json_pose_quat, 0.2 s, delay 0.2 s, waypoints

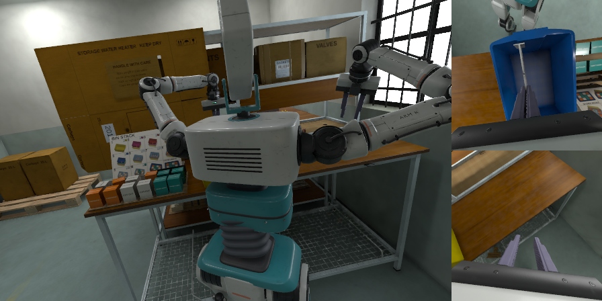R 425 -328 1209, 45 9 -89, -20 -96 -20, 38. L 423 273 1158, 0 1 -100, -53 85 0, 2. Base. Camera -562 -224 1430, 85 41 -33, 39 -91 -14
{"right": {"position": [0.425, -0.328, 1.209], "rotation": [0.075, -0.965, 0.122, -0.221], "gripper": 0.038}, "left": {"position": [0.423, 0.273, 1.158], "rotation": [0.002, -0.275, 0.962, 0.002], "gripper": 0.002}, "base": [0.000, 0.000, 0.000]}

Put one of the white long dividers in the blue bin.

{"right": {"position": [0.425, -0.327, 1.209], "rotation": [0.075, -0.964, 0.123, -0.224]}, "left": {"position": [0.426, 0.275, 1.086], "rotation": [-0.001, -0.279, 0.960, 0.004], "gripper": 0.001}}
